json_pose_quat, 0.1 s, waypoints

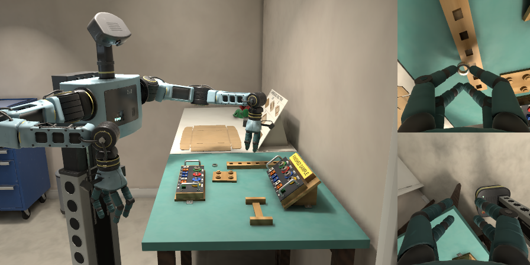R 364 -389 111, 0 0 -100, -99 11 0, 38, tips 18 -27 131, 19 27 131, -19 26 131, -19 -26 131. L 519 388 88, -9 0 -100, 10 -99 -1, 20, tips 18 17 131, 19 -19 131, -19 -7 131, -19 6 131. Base. Camera 951 -1045 561, -42 87 -26, 90 43 -3
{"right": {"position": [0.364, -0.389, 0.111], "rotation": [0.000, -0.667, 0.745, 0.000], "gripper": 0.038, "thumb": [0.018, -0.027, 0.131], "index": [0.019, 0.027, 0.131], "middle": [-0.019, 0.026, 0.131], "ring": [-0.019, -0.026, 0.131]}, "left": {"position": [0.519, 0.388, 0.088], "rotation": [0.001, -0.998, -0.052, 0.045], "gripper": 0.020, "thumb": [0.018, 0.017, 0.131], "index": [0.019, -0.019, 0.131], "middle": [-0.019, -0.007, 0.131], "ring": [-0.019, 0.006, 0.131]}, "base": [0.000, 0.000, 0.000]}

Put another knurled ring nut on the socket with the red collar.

{"right": {"position": [0.364, -0.390, 0.111], "index": [0.019, 0.028, 0.131], "middle": [-0.019, 0.027, 0.131]}, "left": {"position": [0.489, 0.315, 0.089], "rotation": [-0.018, -0.932, -0.358, 0.046], "gripper": 0.007, "thumb": [0.018, 0.014, 0.130], "index": [0.019, -0.014, 0.130], "middle": [-0.019, -0.003, 0.129], "ring": [-0.019, 0.003, 0.129]}}
